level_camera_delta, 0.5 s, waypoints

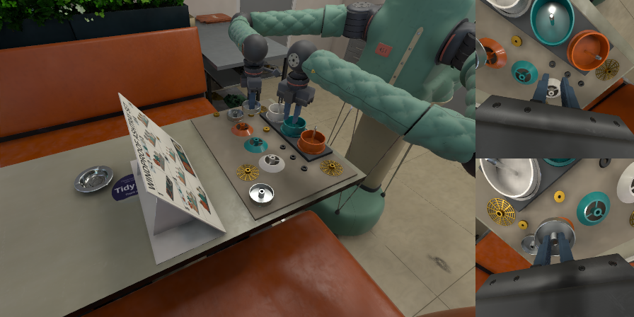R 58 475 833, 0 100 0, 8 0 -100, 16. L 189 456 708, 0 100 0, 75 0 -66, 24. Base. Camera 1351, 1 68 74, 100 -1 0

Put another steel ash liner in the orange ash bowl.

R664465467500500499484 L418543319500500500510 B500500500
